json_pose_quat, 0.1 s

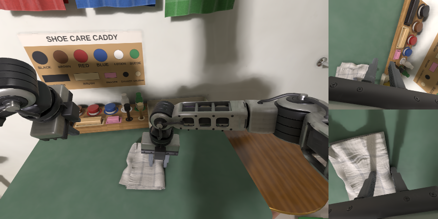R 446 -51 794, 2 9 -100, -18 -98 -9, 37. L 479 169 970, 50 -2 -87, 87 -4 50, 26. Base. Head -10 37. Camera 125 -15 1264, 79 -14 -60, -17 -98 0
{"right": {"position": [0.446, -0.051, 0.794], "rotation": [0.044, -0.995, 0.092, -0.004], "gripper": 0.037}, "left": {"position": [0.479, 0.169, 0.970], "rotation": [0.187, 0.699, 0.666, 0.178], "gripper": 0.026}, "base": [0.000, 0.000, 0.000], "head": [-0.174, 0.646]}

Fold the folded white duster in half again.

{"right": {"position": [0.447, -0.049, 0.792], "rotation": [0.047, -0.995, 0.092, -0.004], "gripper": 0.034}, "left": {"position": [0.479, 0.170, 0.970]}}
